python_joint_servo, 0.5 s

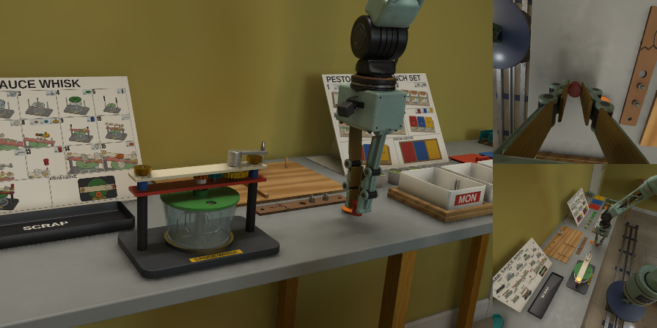R joints 104 23 124 0 32 -103, -111 -573 920, 0 -1 -100, 0 -100 1, 24. Torso joints 22. Base. Camera 651 259 1303, -48 -83 -28, -87 48 6
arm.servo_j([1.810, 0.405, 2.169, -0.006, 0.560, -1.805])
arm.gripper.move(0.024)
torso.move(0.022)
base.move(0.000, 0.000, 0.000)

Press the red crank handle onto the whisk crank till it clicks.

arm.servo_j([1.690, 0.280, 2.084, 0.024, 0.782, -1.701])
arm.gripper.move(0.000)
